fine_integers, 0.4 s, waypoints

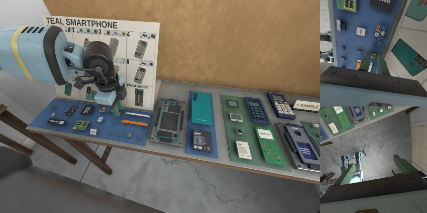R 286 -408 286, 0 0 -100, 0 -100 0, 110. L 472 258 21, -1 0 -100, 99 11 0, 22. Base. Head 16 50. Camera 215 21 415, 62 18 -77, 28 -96 0
28614,-40822,28588,31412,-5,6,11000,47179,25822,2129,-20906,-23353,2,2200,0,0,0,2786,8721

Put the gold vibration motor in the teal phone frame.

28624,-40830,28578,31415,-9,9,11000,47188,25791,2141,-20903,-23360,0,1720,0,-4,0,2784,8722
